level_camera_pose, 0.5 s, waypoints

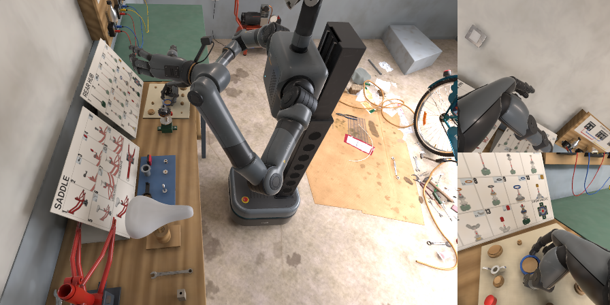R -255 930 1037, -31 82 -48, -76 9 64, 24, tips 16 18 123, 26 73 125, 6 44 71, -13 41 63. L -190 433 696, -44 16 88, 90 8 44, 96, tips 17 13 122, 29 -106 123, 6 -107 125, -18 -107 121. Base. Camera 1754, 5 79 61, 100 -7 0
R436733509469582452424509564024t500500500i500500500m500500500r500500500 L453608424456516588590508544096t500500500i500500500m500500500r500500500 B500500500

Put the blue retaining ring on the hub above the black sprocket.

R436726508469582452424509564009t501508499i499492498m500500495r500501495
